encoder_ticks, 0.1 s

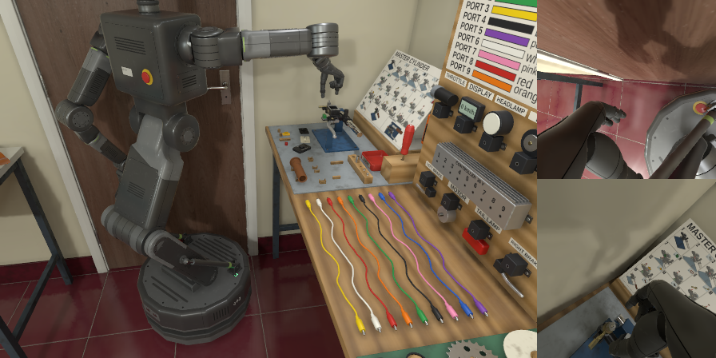R joints 94 50 -109 87 55 -60 77, 583 -332 997, 1 0 -100, 91 -41 1, 37, tips 15 12 127, 14 84 127, 6 43 74, -10 40 66, -22 39 60. L joints -44 6 1 76 3 -39 89, -70 258 531, -11 -55 -83, 5 -84 54, 96, tips 15 12 123, 21 -106 124, 4 -106 125, -13 -107 122, -28 -104 102. Torso joints 384. Base. Camera -740 -973 1484, 68 50 -54, 59 -81 0
3117,2611,805,3041,2679,1364,2920,37,15,12,127,14,84,127,6,43,74,-10,40,66,-22,39,60,1546,2121,2064,2915,2087,1604,3064,96,15,12,123,21,-106,124,4,-106,125,-13,-107,122,-28,-104,102,384,0,0,2048

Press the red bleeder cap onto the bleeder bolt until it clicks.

3117,2611,805,3041,2679,1365,2920,70,15,-12,123,15,105,124,6,43,74,-10,40,66,-21,39,59,1546,2121,2064,2915,2086,1604,3064,96,15,12,123,21,-106,124,4,-106,125,-13,-107,122,-28,-104,102,384,0,0,2048
